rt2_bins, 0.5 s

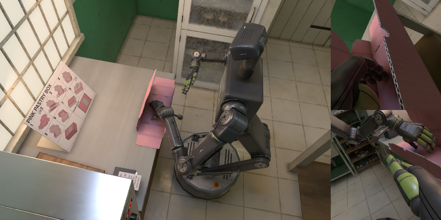R 201 -190 858, -61 60 -52, 64 76 11, 25, tips 55 104 74, 26 142 100, 4 148 109, -17 145 98, -40 123 85. L 440 24 806, 45 3 -89, -16 99 -5, 70, tips 10 -4 124, 19 -89 125, 4 -89 125, -13 -90 122, -28 -92 108. Base. Camera 252 847 2075, 8 -56 -83, -98 -21 4

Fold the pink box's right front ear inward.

0 135 108 122 94 64 149 189 128 128 128 128 128 128 128 125 131 128 128 128 128 128 128 128 128 128 128 128 128 72 128 128 128 128 128 128 128 128 128 128 128 128 128 128 128 128 128 128
